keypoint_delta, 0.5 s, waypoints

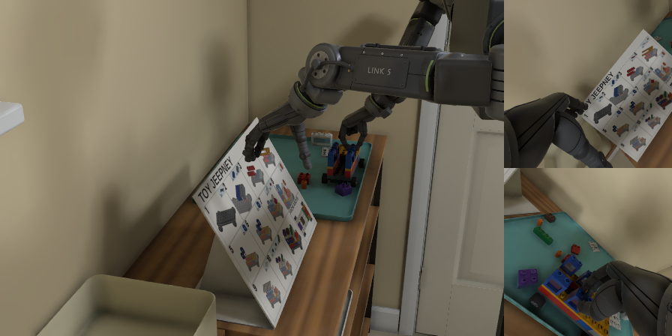R 266 690 1660, -1 100 2, -95 -1 31, 10, tips 12 27 104, 20 50 105, 6 50 105, -8 36 47, -19 35 43. L 44 451 1036, 0 100 0, 88 0 -48, 81, tips 13 10 103, 18 -89 104, 3 -90 105, -11 -90 102, -24 -88 86. Base. Camera 1570, 0 41 91, 100 1 0

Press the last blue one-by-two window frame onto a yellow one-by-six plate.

R500505500491500503510500497t503523490i498488496m499489495r500500500l500500500 L500500500 B500500500
